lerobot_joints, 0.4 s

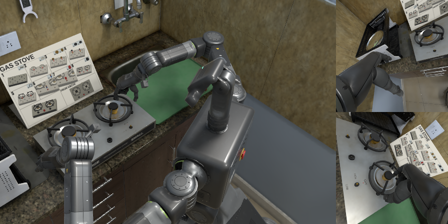R joints 96 59 -91 120 69 -62 42, 463 -181 982, 0 0 -100, 91 42 0, 42, tips 15 8 124, 15 86 126, 6 43 75, -10 41 65, -22 39 59. L joints 89 75 -54 127 80 -93 48, 394 309 1111, 0 0 -100, -100 0 0, 96, tips 15 12 123, 21 -106 124, 4 -106 125, -13 -107 122, -28 -104 102. Torso joints 282. Base. Camera -129 724 2039, 27 -63 -72, -89 -45 6
{"right_j1.pos": 96.0, "right_j2.pos": 59.1, "right_j3.pos": -90.5, "right_j4.pos": 120.1, "right_j5.pos": 68.6, "right_j6.pos": -61.8, "right_j7.pos": 42.0, "right_grip.pos": 43, "right_thumb_x.pos": 15.1, "right_thumb_y.pos": 7.9, "right_thumb_z.pos": 124.5, "right_index_x.pos": 15.4, "right_index_y.pos": 85.7, "right_index_z.pos": 125.7, "right_middle_x.pos": 6.3, "right_middle_y.pos": 43.1, "right_middle_z.pos": 75.0, "right_ring_x.pos": -9.8, "right_ring_y.pos": 40.8, "right_ring_z.pos": 65.3, "right_little_x.pos": -21.6, "right_little_y.pos": 39.4, "right_little_z.pos": 59.0, "left_j1.pos": 89.4, "left_j2.pos": 75.1, "left_j3.pos": -53.8, "left_j4.pos": 126.7, "left_j5.pos": 80.4, "left_j6.pos": -93.1, "left_j7.pos": 48.2, "left_grip.pos": 100, "left_thumb_x.pos": 15.1, "left_thumb_y.pos": 12.0, "left_thumb_z.pos": 123.1, "left_index_x.pos": 21.1, "left_index_y.pos": -105.7, "left_index_z.pos": 124.2, "left_middle_x.pos": 4.0, "left_middle_y.pos": -106.2, "left_middle_z.pos": 125.3, "left_ring_x.pos": -12.5, "left_ring_y.pos": -106.9, "left_ring_z.pos": 121.5, "left_little_x.pos": -28.1, "left_little_y.pos": -104.4, "left_little_z.pos": 102.2, "t1.pos": 281.5, "forward.pos": 0.0, "left.pos": 0.0, "turn_left.pos": 0.0}

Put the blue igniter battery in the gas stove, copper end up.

{"right_j1.pos": 96.0, "right_j2.pos": 59.1, "right_j3.pos": -90.5, "right_j4.pos": 120.1, "right_j5.pos": 68.6, "right_j6.pos": -61.8, "right_j7.pos": 42.1, "right_grip.pos": 100, "right_thumb_x.pos": 15.0, "right_thumb_y.pos": -11.6, "right_thumb_z.pos": 123.8, "right_index_x.pos": 24.2, "right_index_y.pos": 105.5, "right_index_z.pos": 124.4, "right_middle_x.pos": 6.2, "right_middle_y.pos": 100.1, "right_middle_z.pos": 125.3, "right_ring_x.pos": -9.8, "right_ring_y.pos": 39.8, "right_ring_z.pos": 66.3, "right_little_x.pos": -21.4, "right_little_y.pos": 39.5, "right_little_z.pos": 59.2, "left_j1.pos": 89.4, "left_j2.pos": 75.1, "left_j3.pos": -53.8, "left_j4.pos": 126.7, "left_j5.pos": 80.4, "left_j6.pos": -93.1, "left_j7.pos": 48.2, "left_grip.pos": 100, "left_thumb_x.pos": 15.1, "left_thumb_y.pos": 12.0, "left_thumb_z.pos": 123.1, "left_index_x.pos": 21.1, "left_index_y.pos": -105.7, "left_index_z.pos": 124.2, "left_middle_x.pos": 4.0, "left_middle_y.pos": -106.2, "left_middle_z.pos": 125.3, "left_ring_x.pos": -12.5, "left_ring_y.pos": -106.9, "left_ring_z.pos": 121.5, "left_little_x.pos": -28.1, "left_little_y.pos": -104.4, "left_little_z.pos": 102.2, "t1.pos": 281.5, "forward.pos": 0.0, "left.pos": -0.1, "turn_left.pos": 0.0}
